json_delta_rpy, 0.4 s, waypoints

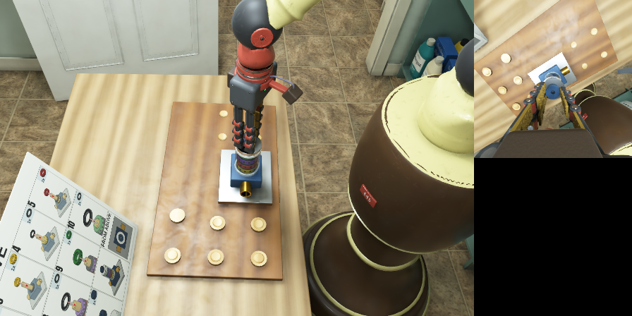R 488 -129 172, -1 1 -100, -82 -57 0, 30. Camera 777 373 864, -28 -53 -80, -91 42 4

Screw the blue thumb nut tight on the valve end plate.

{"arm": {"position": {"x": 1.4, "y": -1.8, "z": -0.2}, "rotation": {"roll": -1.0, "pitch": -0.3, "yaw": -51.6}, "grip": 0.19}}
